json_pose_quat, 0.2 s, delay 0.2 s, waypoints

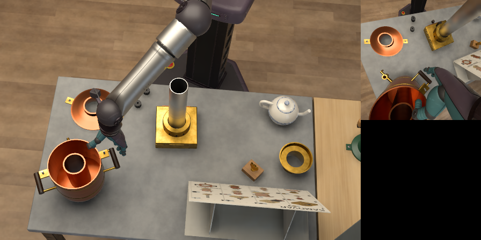R 708 -58 991, 55 -39 -74, -61 43 -67, 95, tips 16 17 107, 23 124 115, 4 129 120, -14 125 114, -32 112 97. Base. Camera 1202 417 2571, -40 -16 -90, -44 90 3
{"arm": {"position": [0.708, -0.058, 0.991], "rotation": [0.164, -0.429, 0.829, -0.319], "gripper": 0.095, "thumb": [0.016, 0.017, 0.107], "index": [0.023, 0.124, 0.115], "middle": [0.004, 0.129, 0.120], "ring": [-0.014, 0.125, 0.114], "little": [-0.032, 0.112, 0.097]}, "base": [0.000, 0.000, 0.000]}

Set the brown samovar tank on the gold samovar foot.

{"arm": {"position": [0.709, -0.060, 0.970], "rotation": [0.164, -0.427, 0.831, -0.317], "gripper": 0.094, "thumb": [0.016, 0.016, 0.107], "index": [0.023, 0.123, 0.115], "middle": [0.004, 0.128, 0.120], "little": [-0.033, 0.114, 0.096]}}
